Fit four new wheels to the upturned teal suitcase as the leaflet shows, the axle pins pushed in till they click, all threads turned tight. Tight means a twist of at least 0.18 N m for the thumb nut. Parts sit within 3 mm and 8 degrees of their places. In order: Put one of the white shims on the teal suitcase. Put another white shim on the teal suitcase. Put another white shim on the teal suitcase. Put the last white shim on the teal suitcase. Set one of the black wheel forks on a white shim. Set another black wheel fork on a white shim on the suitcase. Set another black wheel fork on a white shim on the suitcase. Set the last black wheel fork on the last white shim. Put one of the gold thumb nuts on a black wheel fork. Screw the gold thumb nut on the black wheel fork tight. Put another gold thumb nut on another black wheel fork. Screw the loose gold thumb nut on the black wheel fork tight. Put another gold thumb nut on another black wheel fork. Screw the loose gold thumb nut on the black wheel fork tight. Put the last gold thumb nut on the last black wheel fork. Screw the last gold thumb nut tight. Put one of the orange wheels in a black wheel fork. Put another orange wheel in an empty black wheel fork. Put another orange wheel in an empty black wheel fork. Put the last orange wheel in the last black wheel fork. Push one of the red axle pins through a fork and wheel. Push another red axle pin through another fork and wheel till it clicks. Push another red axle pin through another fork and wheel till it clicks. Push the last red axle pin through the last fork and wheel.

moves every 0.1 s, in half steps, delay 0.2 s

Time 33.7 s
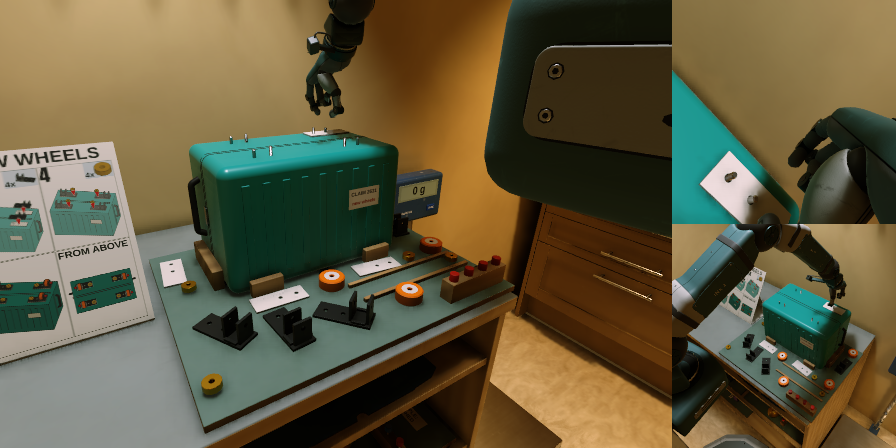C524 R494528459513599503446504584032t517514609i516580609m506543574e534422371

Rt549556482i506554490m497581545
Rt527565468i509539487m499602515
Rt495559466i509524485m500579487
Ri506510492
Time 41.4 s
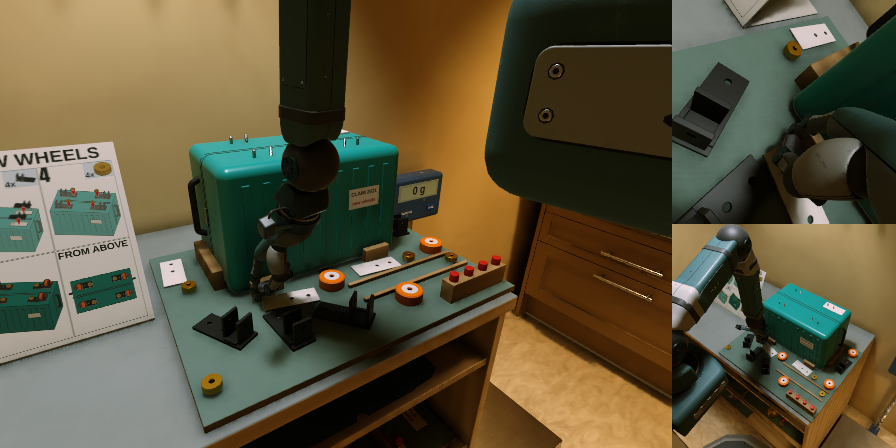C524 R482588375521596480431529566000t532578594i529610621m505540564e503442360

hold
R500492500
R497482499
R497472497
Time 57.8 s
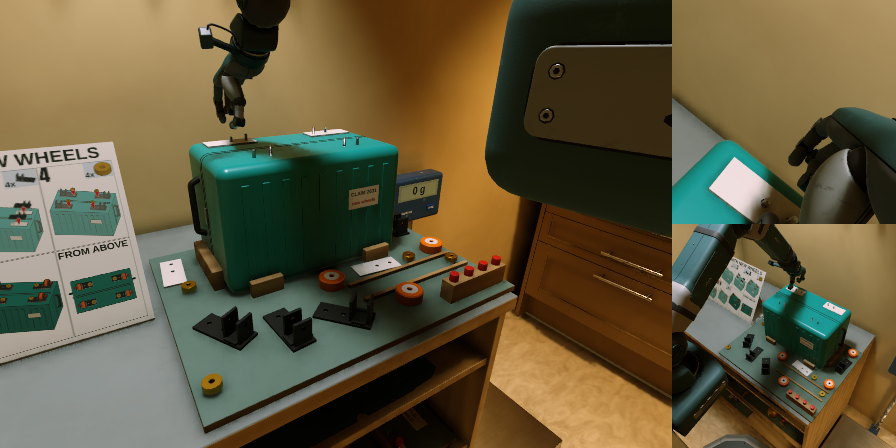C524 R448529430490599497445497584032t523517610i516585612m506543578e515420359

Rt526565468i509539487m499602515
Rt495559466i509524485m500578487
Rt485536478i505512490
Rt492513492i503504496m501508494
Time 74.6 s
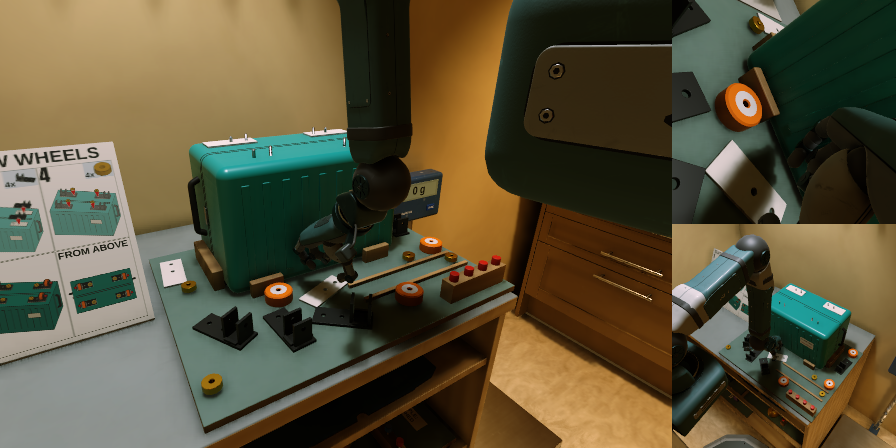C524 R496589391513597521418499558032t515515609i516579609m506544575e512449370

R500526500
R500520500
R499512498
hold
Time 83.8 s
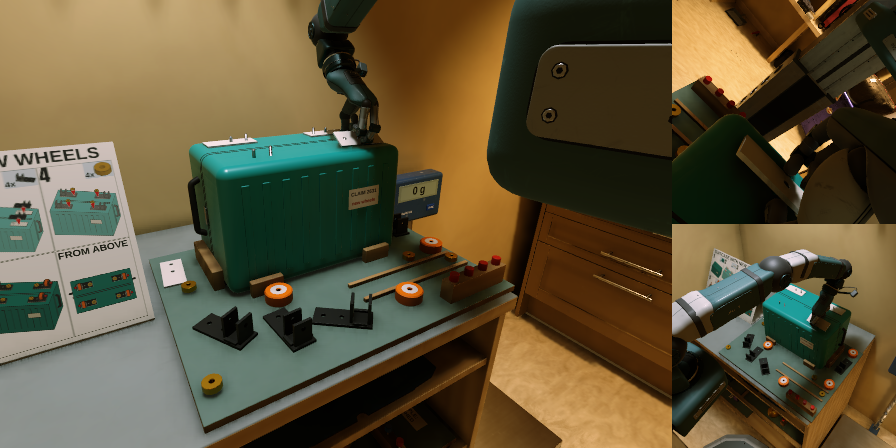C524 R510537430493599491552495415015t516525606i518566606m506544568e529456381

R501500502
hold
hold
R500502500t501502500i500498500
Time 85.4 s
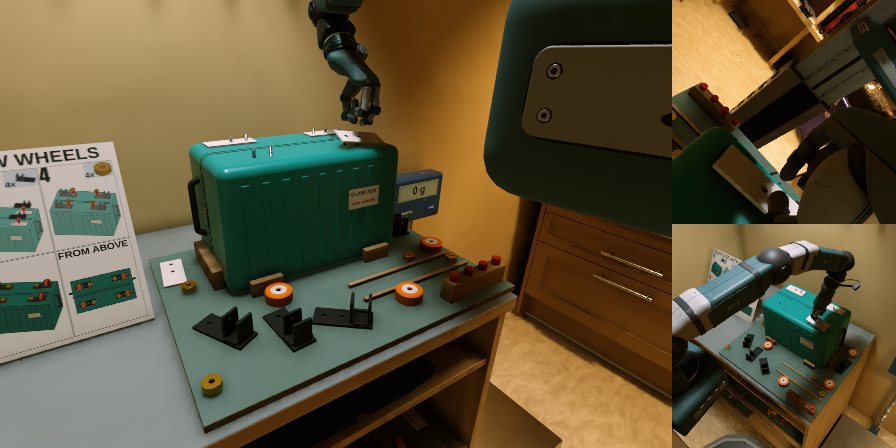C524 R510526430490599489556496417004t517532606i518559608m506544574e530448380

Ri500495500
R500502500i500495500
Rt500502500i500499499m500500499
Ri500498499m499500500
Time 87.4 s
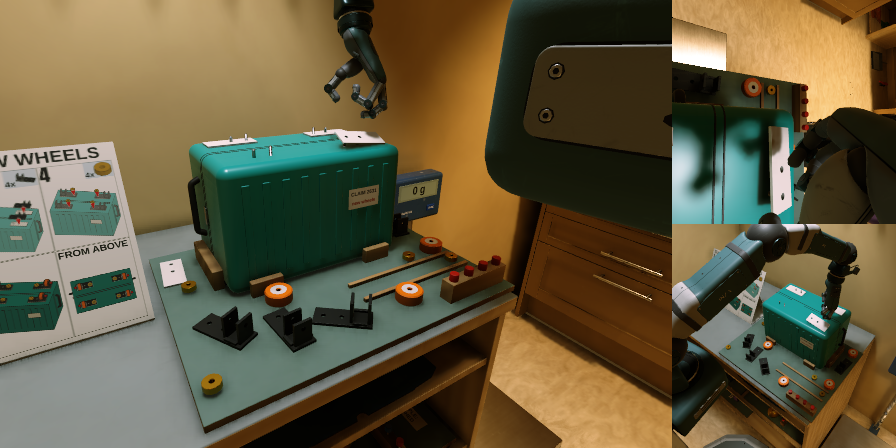C524 R504522438449584482586547477032t515515608i516579609m506544575e535427375

R487502517522446520500
R487504517520444516500
R487502519522444514500
R487504519523444511500
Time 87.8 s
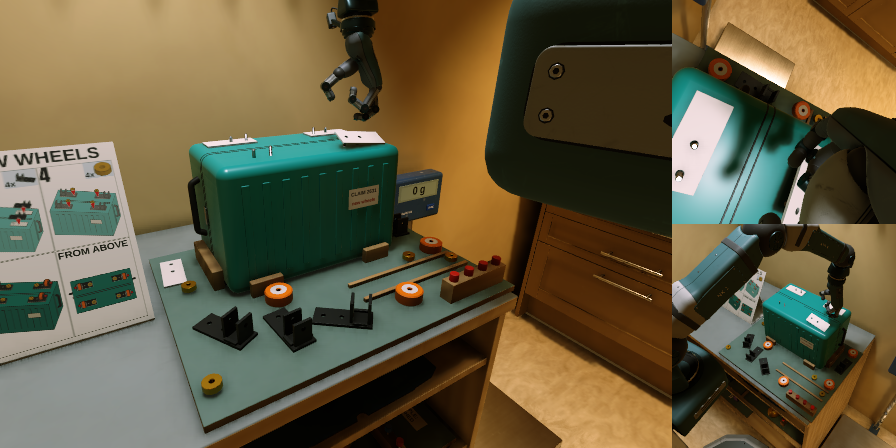C524 R501523441446580472578559518032t515515608i516579609m506544575e536423373

R487502517524444509500
R484502516523444507500
R485500518525444504500
R484502516527444504500
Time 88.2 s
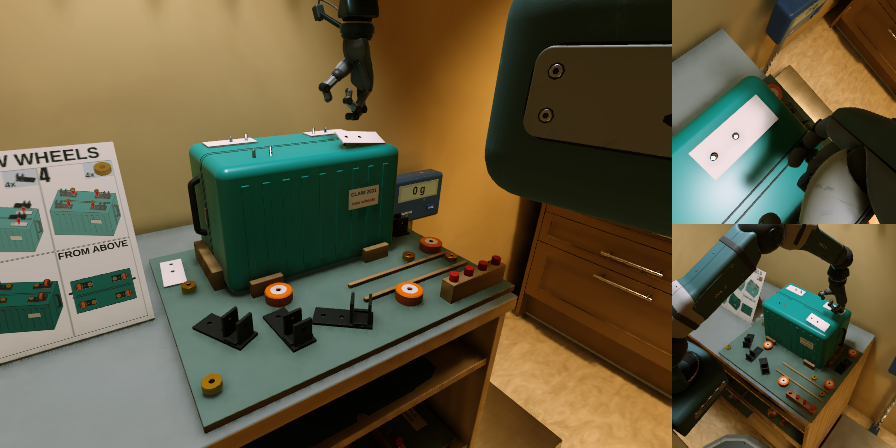C524 R499523445454581464558558557032t515515608i516579609m506544575e537421372

R486502515528444501500
R486502513527446499500
R484500514528446497500
R484500514530446494500
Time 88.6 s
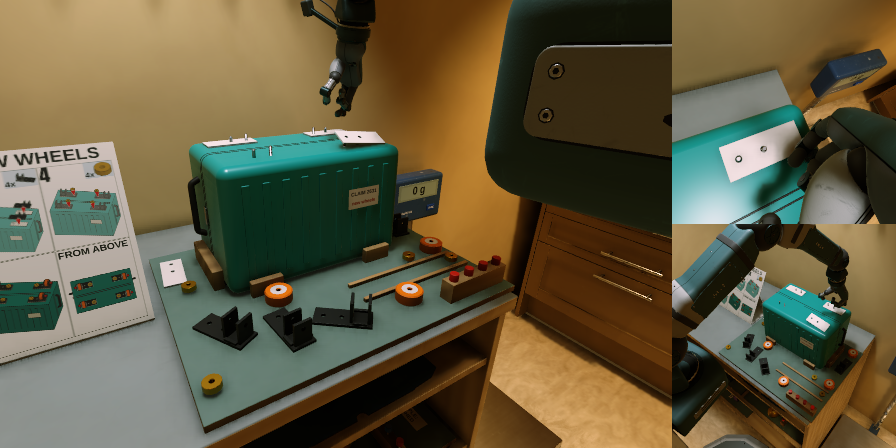C524 R496524448468588464528545585032t515515608i516579609m506544575e536420371

R484500514529446492500
R485502511530448490500
R485502511530448488500
R484504510532450487500
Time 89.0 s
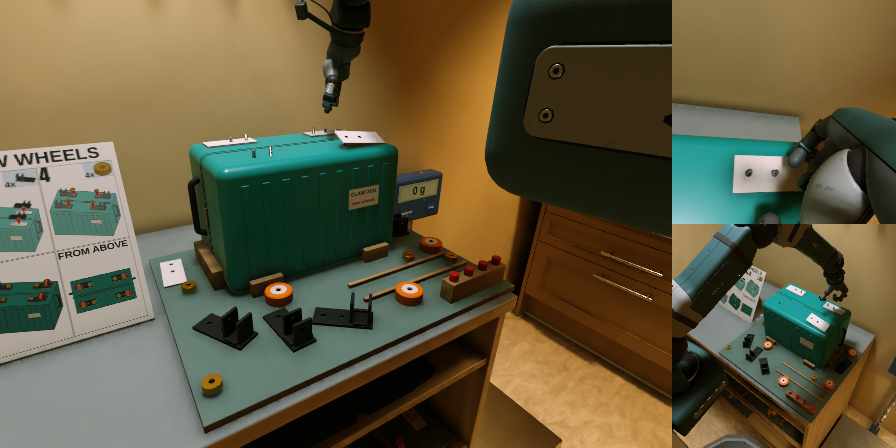C524 R493524451485596475493524597032t515515608i516579609m506544575e535418369

R484504510531452485500
R486504509531456485500
R488504508527462487500
R491504505521470489500
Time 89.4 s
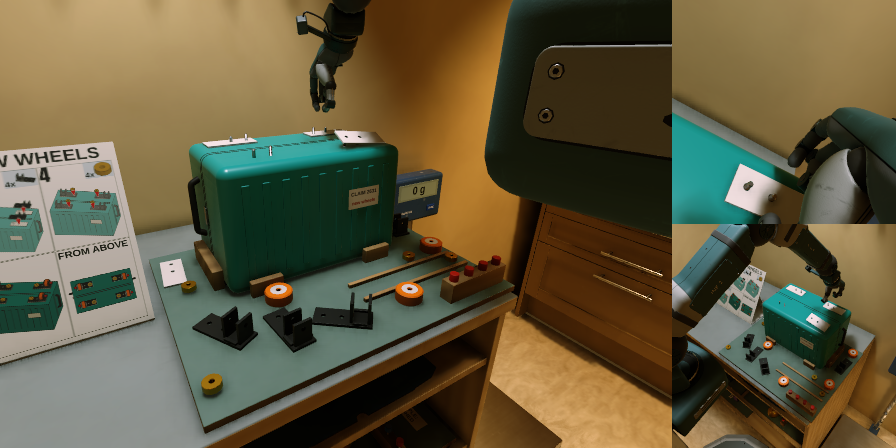C524 R491525454501600495461505592032t515515608i516579609m506544575e534418368

R494502502513484494500
R498502501
hold
hold
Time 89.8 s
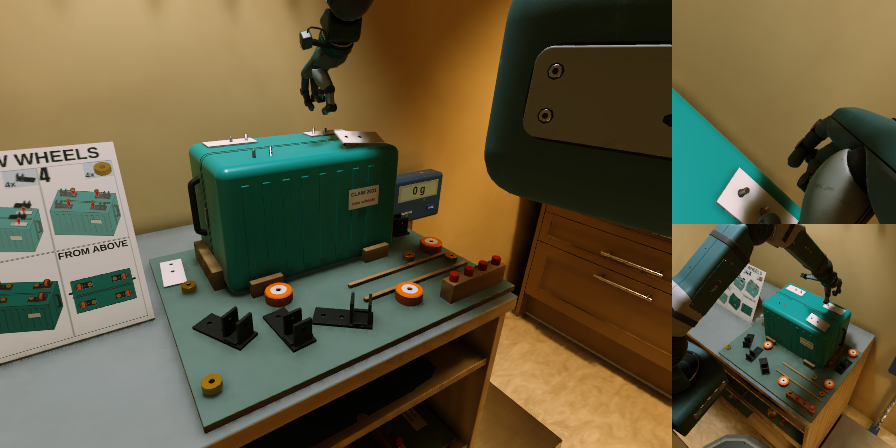C524 R490526455506600506449498586032t515515608i516579609m506544575e533418368

R525500468499500498500
R552498436501498496500
R566496421503498495500
R566498421503498495500
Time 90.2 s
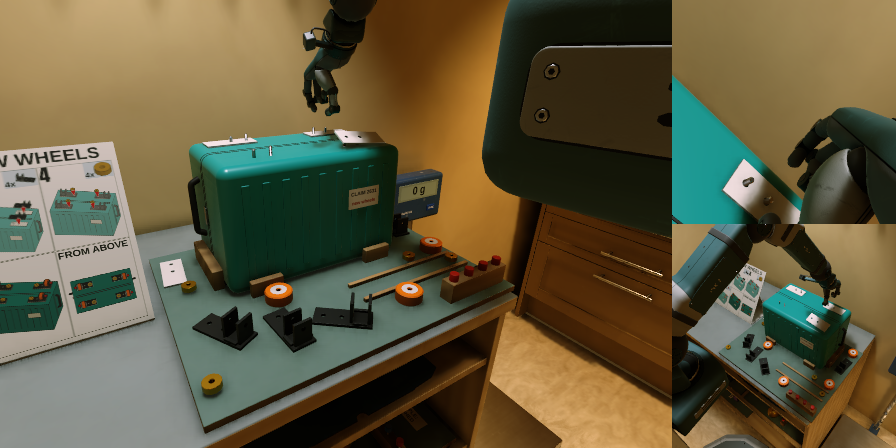C524 R495526449508600506448499586032t515515608i516579609m506544575e535413365

R565500423503498495500
R560500429
R539500453501500497500
R515500482499500498500
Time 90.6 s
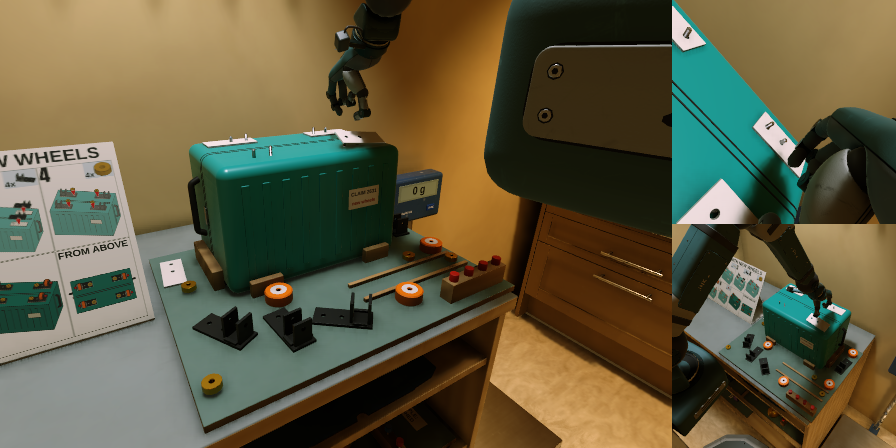C524 R509526434510599509447498585032t515515608i516579609m506544575e541403358

hold
hold
hold
R502500499
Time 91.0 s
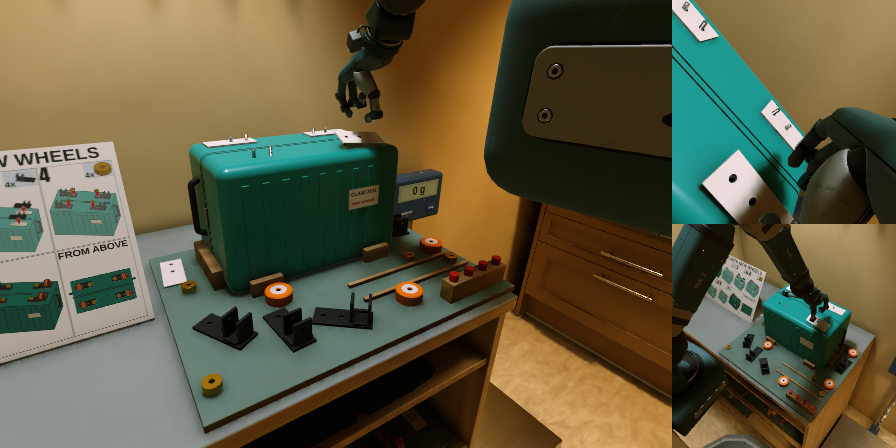C524 R510526431511599509447498585032t515515608i516579609m506544575e542402357

R502500499
hold
hold
R496510493515498506500
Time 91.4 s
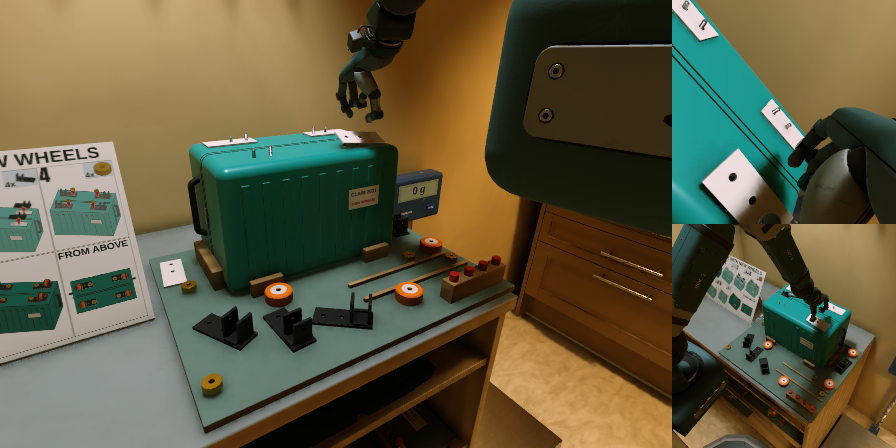C524 R511526431511599509447498585032t515515608i516579609m506544575e542402357

R490520489527496512500
R487524487529496511500
R490522491524498509500
R494518494515498506500
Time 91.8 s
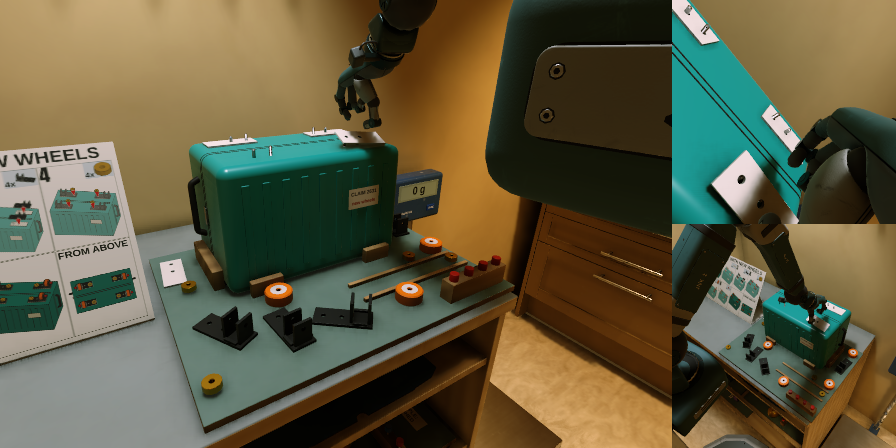C524 R509529430505597523446483583032t515515608i516579609m506544575e540404359

R496516495
R497514499503500501500
R500512500
R500510500
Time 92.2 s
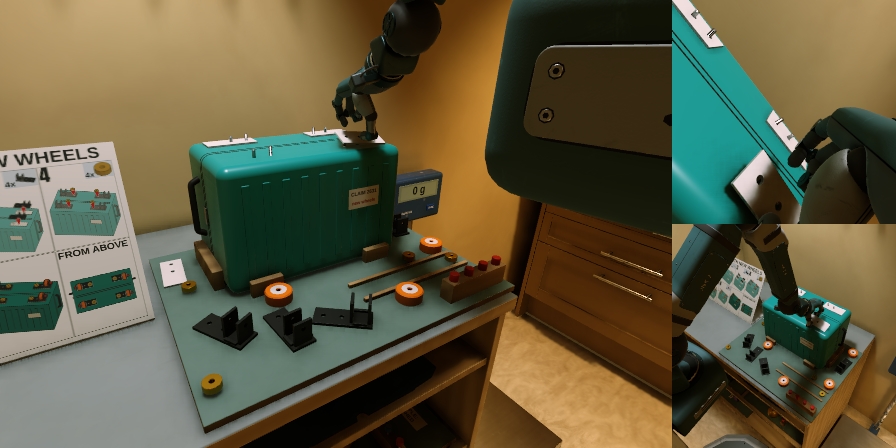C524 R508532429502595530446476581032t515515608i516579609m506544575e538407361

R500510500
R500510500
R500508500
R498504501
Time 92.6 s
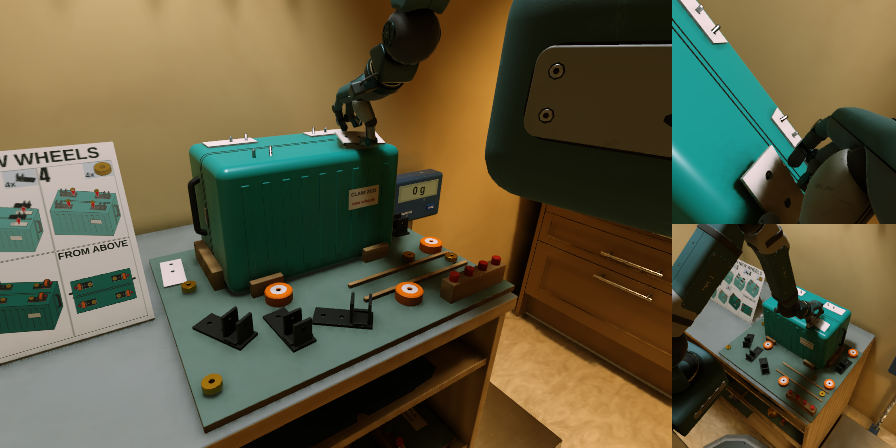C524 R508535429502595530446476581032t515515608i516579609m506544575e538409363

R496502501
R495500504
R495500504
R495500504500500500500
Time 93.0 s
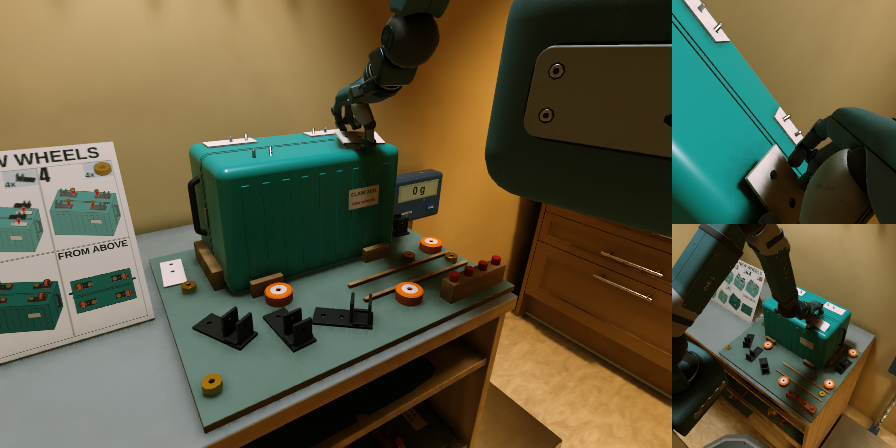C524 R507535430502595530446476581032t515515608i516579609m506544575e537409363

R494500502
hold
R500500500
R503498497
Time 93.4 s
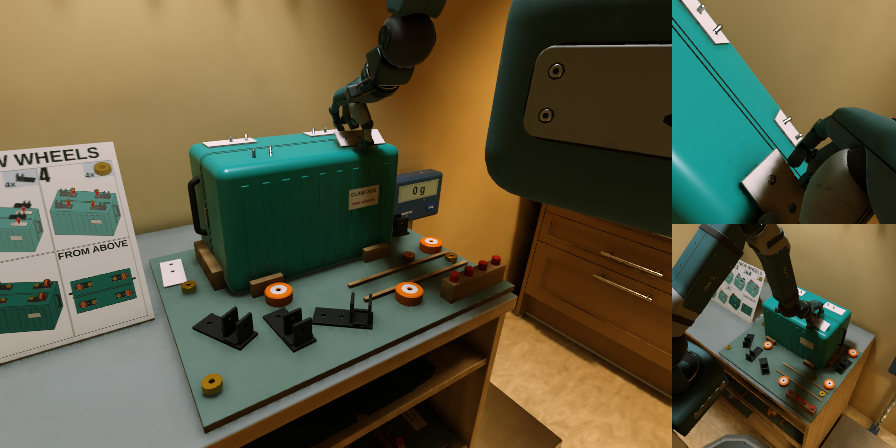C524 R506535430502595530446476581032t515515608i516579609m506544575e537410363

R506496492
hold
hold
hold
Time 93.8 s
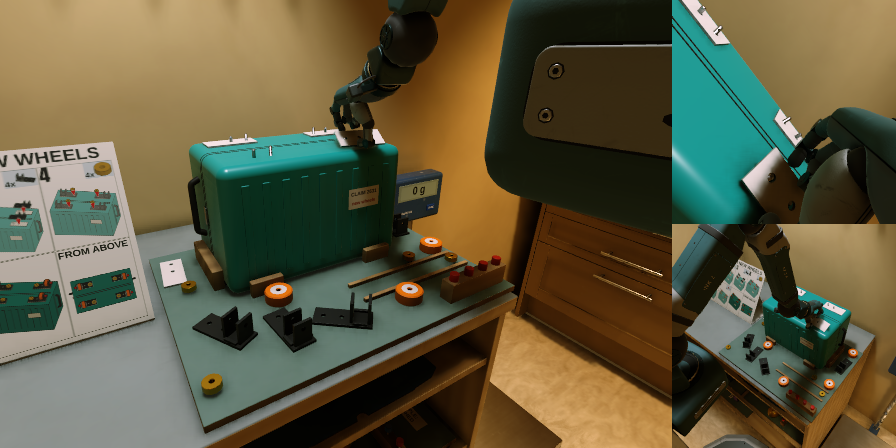C524 R507535429502595530446476581032t515515608i516579609m506544575e537409363

hold
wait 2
R498500501
hold
hold
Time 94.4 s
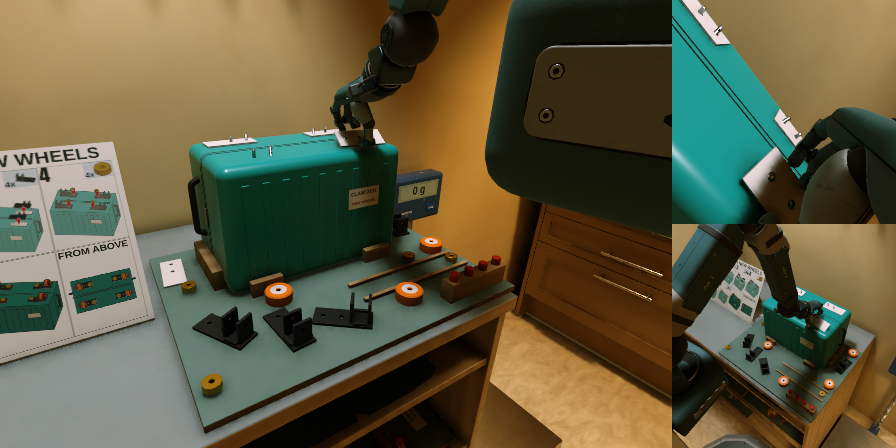C524 R507535429502595530446476581032t515515608i516579609m506544575e537409363

hold
R504490501497500497500
R508482499492502496500
R515480495485502494500
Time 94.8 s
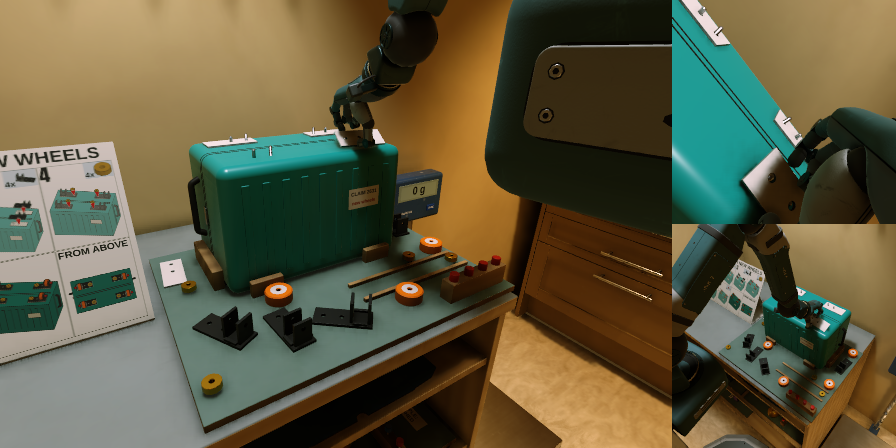C524 R507534429503596529446477581032t515515608i516579609m506544575e538408362

R520486489480504492500
R520492489481502494500
R514500491485502494500
R509506495
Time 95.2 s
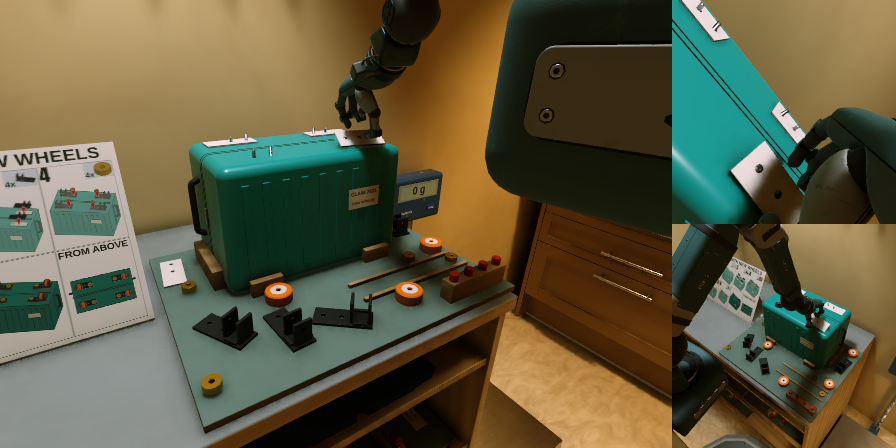C524 R511531427507598518447489584032t515515608i516579609m506544575e540404359

R504506499
R501508502
R499508503
R499508503
